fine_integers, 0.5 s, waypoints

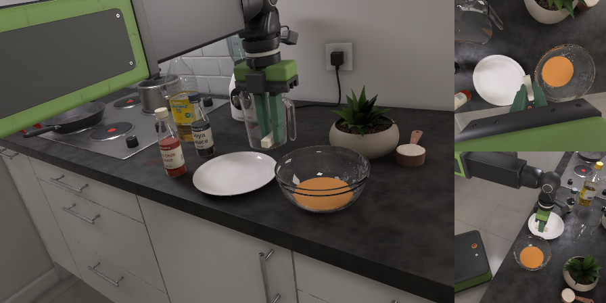R 565 -465 128, 0 0 -100, -66 -75 0, 16. Camera -103 -345 423, 91 -3 -42, -11 -98 -16
56521,-46504,12789,-29395,11050,10,1561

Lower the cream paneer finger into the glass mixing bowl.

49227,-53578,12392,-29438,11072,50,1410
